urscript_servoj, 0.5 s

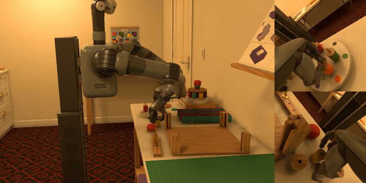R joints 80 11 -98 66 -63 89 44, 354 80 26, -1 0 -100, -94 -34 1, 27, tips 17 16 108, 27 76 109, 6 44 74, -13 40 66. L joints 74 75 -102 84 -60 92 25, 415 319 75, -5 -1 -100, 98 17 -5, 0, tips 17 -35 107, 24 -51 109, 6 -45 63, -14 -43 56. Torso joints 659. Base. Camera 72 -1464 560, 11 97 -22, 99 -12 -2
servoj([1.3876, 0.1938, -1.7083, 1.1460, -1.0977, 1.5478, 0.7753]) # right
rq_move(184) # right
set_thumb([0.017, 0.016, 0.108]) # right
set_index([0.027, 0.076, 0.109]) # right
set_middle([0.006, 0.044, 0.074]) # right
set_ring([-0.013, 0.040, 0.066]) # right
servoj([1.2899, 1.3013, -1.7833, 1.4687, -1.0444, 1.6082, 0.4314]) # left
rq_move(255) # left
set_thumb([0.017, -0.035, 0.107]) # left
set_index([0.024, -0.051, 0.109]) # left
set_middle([0.006, -0.045, 0.063]) # left
set_ring([-0.014, -0.043, 0.056]) # left
set_torso([0.659])
set_base([0.000, 0.000, 0.0000])

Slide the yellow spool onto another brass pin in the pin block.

servoj([1.3879, 0.1924, -1.7082, 1.1433, -1.0971, 1.5492, 0.7744]) # right
rq_move(211) # right
set_thumb([0.017, 0.022, 0.108]) # right
set_index([0.026, 0.066, 0.109]) # right
set_ring([-0.013, 0.040, 0.067]) # right
servoj([1.2860, 1.2979, -1.7852, 1.4632, -1.0447, 1.6063, 0.4277]) # left
rq_move(254) # left
set_thumb([0.019, -0.041, 0.104]) # left
set_index([0.023, -0.045, 0.106]) # left
set_ring([-0.013, -0.042, 0.057]) # left
set_base([0.000, 0.000, -0.0001])
